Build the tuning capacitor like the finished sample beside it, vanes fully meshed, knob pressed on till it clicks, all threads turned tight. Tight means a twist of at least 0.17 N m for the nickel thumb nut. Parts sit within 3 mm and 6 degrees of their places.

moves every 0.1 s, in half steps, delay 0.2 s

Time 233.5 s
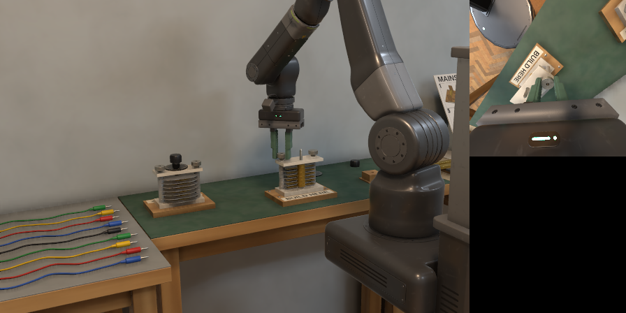C514 R523597621500600500417500555024e548469565

R500500500500612500500
R500498500500612500500
R500500500500614500500
R500500500500614500500
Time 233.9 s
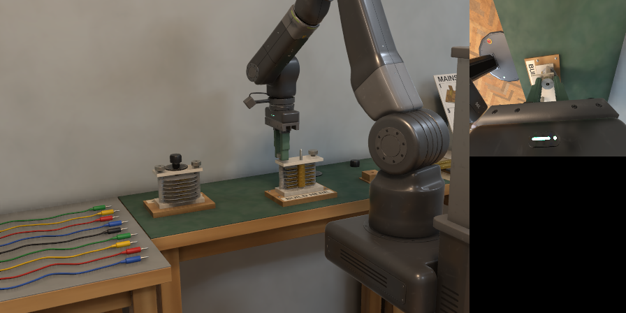C514 R523597621500600500484500599024e548468565

R500500500500614500500
R500500500500612500500
R500500500498612499500
R500498500498614499500
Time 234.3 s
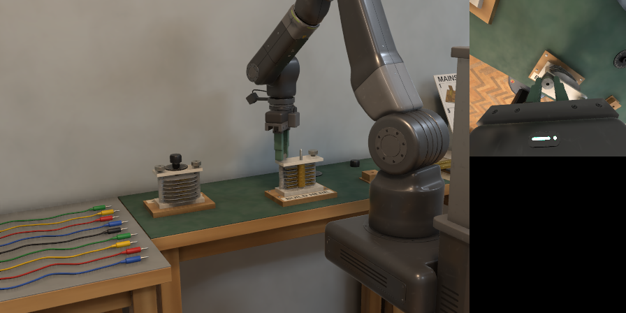C514 R523597621500600500563500578024e548468565

R500500500500614500500
R500500500500614500500
R500500500500614500500
R500500500500612500500
